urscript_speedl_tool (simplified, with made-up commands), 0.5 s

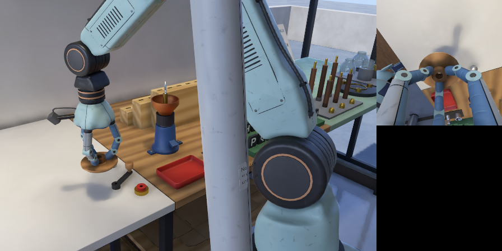R -212 435 749, 2 100 1, 19 -1 98, 27, tips 0 -21 146, 19 11 146, -19 11 146. Base. Camera 552, 1 42 91, 100 -3 0

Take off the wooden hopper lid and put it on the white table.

speedl(in_tool([0.040, -0.111, 0.163, -0.01, 0.02, -0.07]), a=5)
rq_move(234)
set_thumb([0.000, 0.000, 0.000])
set_index([0.000, 0.000, 0.000])
set_middle([-0.002, -0.002, 0.000])
set_base([0.000, 0.000, 0.000])
